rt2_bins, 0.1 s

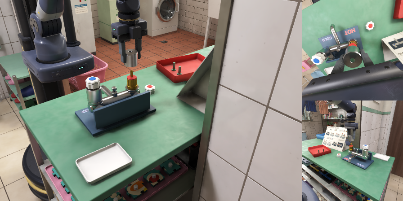R 596 103 211, 0 1 -100, 5 100 1, 49. Base. Camera 1280 -358 552, -66 53 -54, 63 78 1

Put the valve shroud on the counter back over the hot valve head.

0 128 128 122 128 128 128 164 128 128 128
